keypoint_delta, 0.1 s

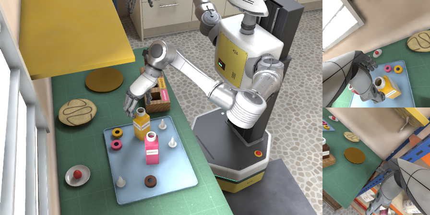R -106 751 1461, 0 100 0, -90 0 -44, 104, tips 9 -10 133, 25 112 135, 7 113 135, -11 113 131. L -89 822 816, 0 100 0, 73 0 68, 74, tips 11 -6 134, 25 -97 135, 7 -96 135, -11 -98 132. Base. Camera 1815, 0 71 70, 100 0 0

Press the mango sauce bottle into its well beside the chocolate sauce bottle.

R500500500 L500520500494499495508500507t501494500i500506500m500505500r500504500 B500500500
